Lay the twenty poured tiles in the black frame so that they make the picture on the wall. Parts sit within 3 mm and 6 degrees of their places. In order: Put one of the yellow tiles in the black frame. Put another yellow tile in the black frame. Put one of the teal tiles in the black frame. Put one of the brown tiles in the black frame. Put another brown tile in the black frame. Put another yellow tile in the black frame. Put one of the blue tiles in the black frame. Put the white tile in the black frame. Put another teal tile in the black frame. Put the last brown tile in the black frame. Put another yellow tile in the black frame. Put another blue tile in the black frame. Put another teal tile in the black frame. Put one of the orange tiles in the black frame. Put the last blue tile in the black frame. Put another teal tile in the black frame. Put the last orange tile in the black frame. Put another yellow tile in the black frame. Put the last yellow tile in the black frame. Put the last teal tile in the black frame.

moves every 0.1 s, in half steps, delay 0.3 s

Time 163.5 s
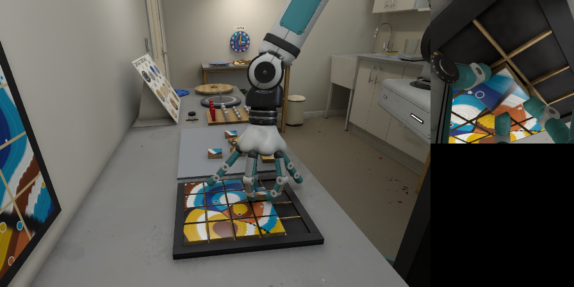C524 R520582369493597478511479403047t500468647i609465633m518526646r482525647l396466637e584438393

hold
hold
Rt500501500r500498500l497499498
Rt500499500m500499500r500499500l499500500
Rm501500500r500501500
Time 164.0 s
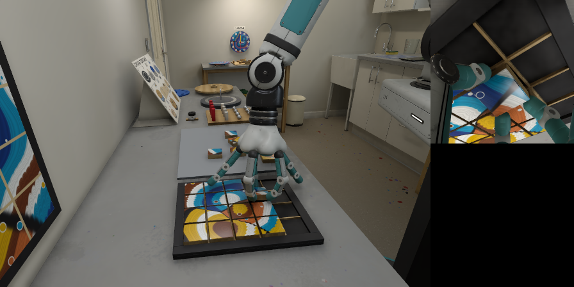C524 R521582369493597478511479403047t500469647i609465633m518526646r482526647l396466637e584438393

Rt500499500m501501500r499501500
Rt500499500
Rt500498500m501501500r499501500
R503498501t500497500m503503500r498502500
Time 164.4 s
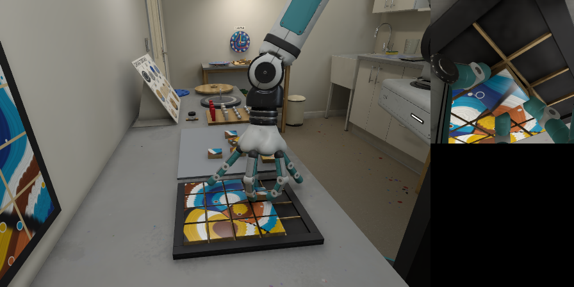C524 R521582369493597478510479403050t500467647i609465633m519527647r481527647l397466638e584438393

Rm502502500
hold
Ri502499498l495498496
R503488503500502500500i503499497r499501499l492498494
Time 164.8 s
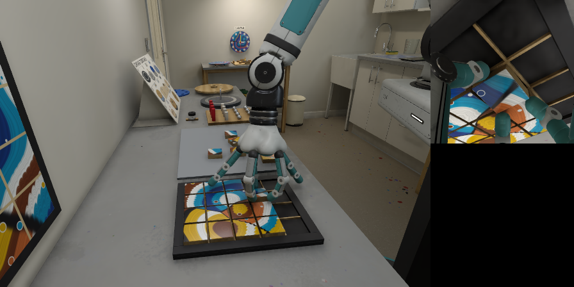C524 R521582369494597478510479403055t500465647i609465633m521529647r480529647l397466638e584438393

R502470506500506500500l492498493
R501464519500524494500i503499497r500500499l494498494
R498470539499552487500i504499496l496499497
R494480556498576484500l496499496
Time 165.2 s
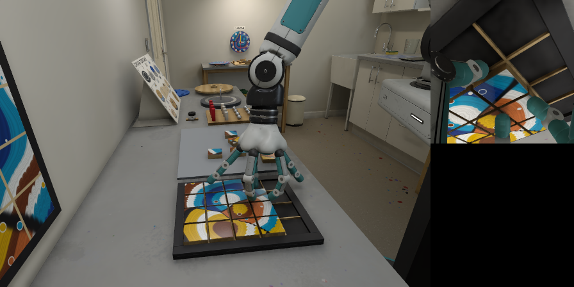C524 R521579370493597479509479403056t500464647i609464632m521530647r479529647l393465634e586437393

R493486563499590481500
R494490567498594479500l497499497
R494492567499596481500i503499497
R494492567499596481500
